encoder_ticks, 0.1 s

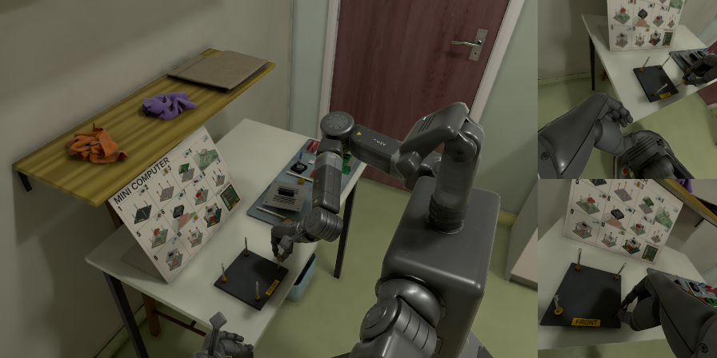R joints 96 18 -107 128 47 -99 138, 388 -27 84, 10 13 -99, 92 -39 4, 1, tips 15 34 125, 16 57 126, 7 45 65, -10 41 58, -22 41 52. L joints 37 88 -51 118 118 -47 22, 332 256 95, -42 -66 -63, -90 23 37, 20, tips 15 -29 124, 21 -64 125, 4 -64 125, -12 -65 122, -27 -67 109. Torso joints 248. Base. Camera 43 653 990, 37 -67 -64, -87 -49 0
3138,2256,828,3501,2581,924,3618,1,15,34,125,16,57,126,7,45,65,-10,41,58,-22,41,52,2469,3047,1473,3394,3396,1516,2295,20,15,-29,124,21,-64,125,4,-64,125,-12,-65,122,-27,-67,109,248,0,0,2048

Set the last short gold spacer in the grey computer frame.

3103,2250,792,3483,2529,940,3631,0,15,43,122,17,48,124,7,45,65,-10,41,58,-21,40,52,2470,3047,1474,3394,3395,1515,2295,20,15,-29,124,21,-64,126,4,-64,125,-12,-65,122,-27,-67,109,248,0,0,2048
